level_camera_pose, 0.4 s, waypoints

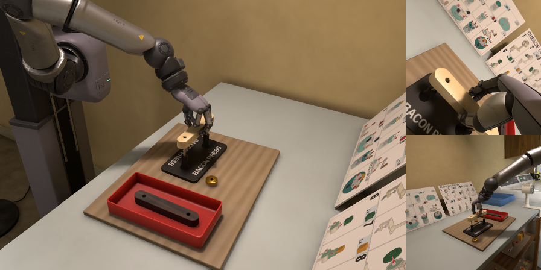R -3 453 730, 0 100 0, 87 0 -50, 21, tips 13 22 104, 20 56 106, 6 56 105, -8 36 47. Base. Camera 559, 1 54 84, 100 -3 0
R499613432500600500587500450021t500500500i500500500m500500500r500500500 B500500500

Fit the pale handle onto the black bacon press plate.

R499615432500600500587500450006t502516495i499491498m500492497r500499501
